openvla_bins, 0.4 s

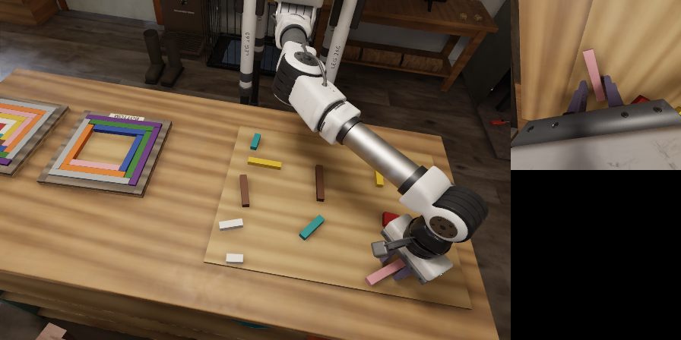R 284 199 625, -5 60 80, -45 -73 52, 31. Base. Camera 641, 6 -61 -79

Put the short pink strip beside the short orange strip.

128 134 135 128 128 128 71 128 128 128
